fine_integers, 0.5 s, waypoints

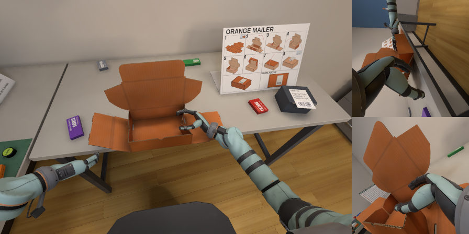R 466 -88 75, 0 100 -4, 100 0 9, 56, tips 19 6 105, 18 74 106, 7 74 105. L 357 259 60, 67 9 -74, -20 98 -6, 62, tips 13 -2 105, 18 -76 105, 4 -77 105. Base. Head -8 49. Camera 106 -10 587, 59 -10 -80, -15 -99 1
46608,-8759,7507,-11901,-13085,-12577,5587,1912,563,10503,1800,7407,10575,735,7413,10548,35653,25857,5978,-2675,23904,146,6221,1264,-184,10465,1764,-7614,10539,359,-7716,10501,0,0,0,-1479,8472

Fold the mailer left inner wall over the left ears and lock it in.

46660,-8756,6790,-11864,-12872,-12509,5864,1290,428,10476,1786,7465,10570,330,7535,10544,35591,25674,5183,-3242,22236,937,6177,1276,-186,10418,1687,-7660,10536,356,-7714,10516,5,5,-1,-1476,8471
